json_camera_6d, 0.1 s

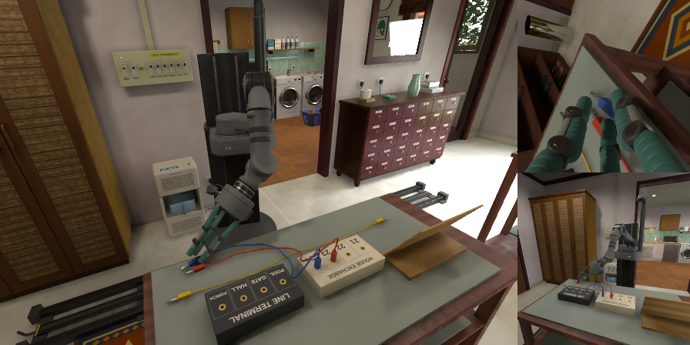R -166 218 668, -59 79 -16, -29 -2 96, 27. Base. Camera 521, -4 -90 -44
{"arm": {"position": [-0.166, 0.218, 0.668], "rotation": [-0.758, -0.607, -0.240, -0.288, -0.019, 0.957], "gripper": 0.027}, "base": [0.000, 0.000, 0.000]}

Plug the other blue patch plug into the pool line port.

{"arm": {"position": [-0.168, 0.222, 0.669], "rotation": [-0.758, -0.606, -0.240, -0.289, -0.018, 0.957], "gripper": 0.027}, "base": [0.000, 0.000, 0.000]}
